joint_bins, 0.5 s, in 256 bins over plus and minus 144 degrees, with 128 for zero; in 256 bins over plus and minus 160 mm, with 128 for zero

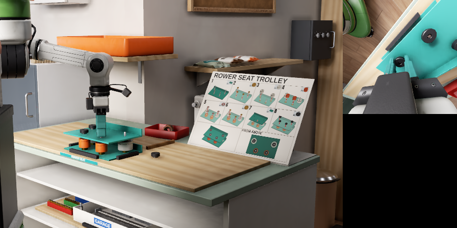R joints -18 94 100 119 -89 -79 163, 608 -235 92, 0 0 -100, 99 11 0, 27. Torso joints 439. Base. Camera -1092 -309 449, 98 -9 -17, -9 -100 0

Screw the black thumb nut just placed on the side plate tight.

128 128 128 128 128 128 118 113 128 128 128 128
